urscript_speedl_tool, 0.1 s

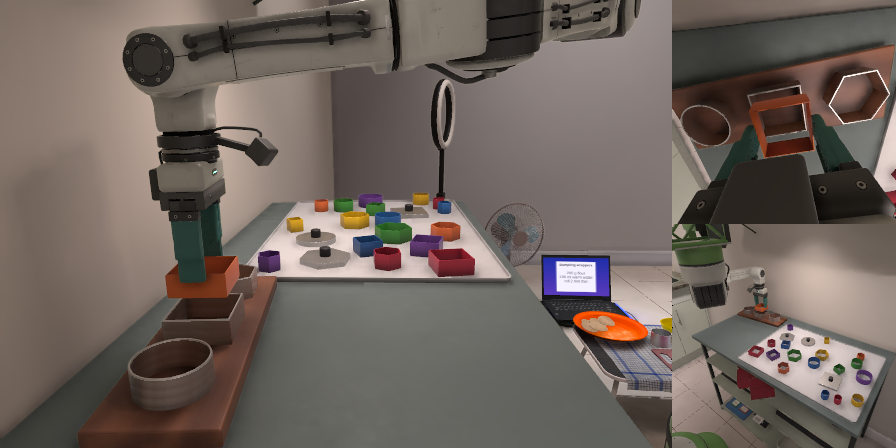R -168 179 546, 0 100 0, 1 0 100, 67. Base. Camera 289, -1 25 97, 100 3 0

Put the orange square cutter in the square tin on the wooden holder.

speedl(in_tool([0.003, -0.013, 0.014, -0.03, -0.03, -0.02]), a=5)
rq_move(79)
set_base([0.000, 0.000, 0.00])
